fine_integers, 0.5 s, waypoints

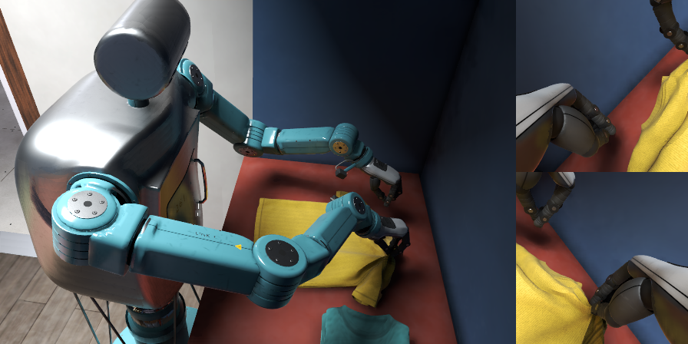R 618 83 87, 19 6 -98, 93 30 20, 0, tips 14 44 122, 21 51 124, 5 52 123. L 623 263 87, 20 -3 -98, -97 13 -21, 0, tips 14 -49 118, 23 -49 125, 3 -52 124. Base. Camera 393 -643 886, -11 77 -63, 99 15 1
61841,8277,8669,17672,24384,2495,0,1429,4368,12246,2103,5120,12443,468,5224,12332,62337,26301,8732,-19731,22566,-2400,0,1366,-4920,11842,2316,-4939,12537,349,-5171,12383,0,0,0

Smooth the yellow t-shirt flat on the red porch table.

61842,8278,8663,17672,24381,2494,0,2043,7613,10358,1852,2979,11237,501,4321,11863,62430,26073,7109,-20454,22671,-1552,4830,1308,-1482,12293,2378,-7856,12762,369,-7760,12576,-21,0,1
